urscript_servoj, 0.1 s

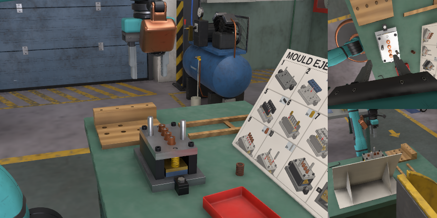R joints -4 -29 115 -1 94 93, 351 19 242, 0 -1 -100, 100 2 0, 60. Camera 171 -744 431, 26 91 -34, 96 -27 -1
servoj([-0.0714, -0.5122, 2.0088, -0.0100, 1.6478, 1.6262])
rq_move(117)

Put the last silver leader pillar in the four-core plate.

halt
